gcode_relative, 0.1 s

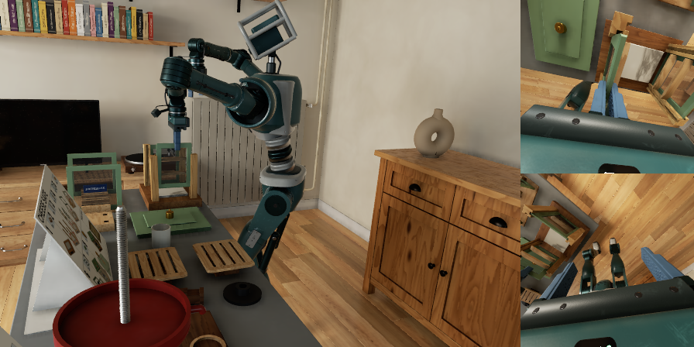R 397 -126 421, 0 0 -100, 0 -100 0, 110. L 334 212 247, 0 0 -100, 60 -80 0, 7. Base. Camera -329 1637 593, 22 -94 -27, -97 -24 6

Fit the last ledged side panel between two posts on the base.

T2 G91 G1 X0.1 Y0.0 Z-10.2 A0.0 B0.0 C0.0 S0.4
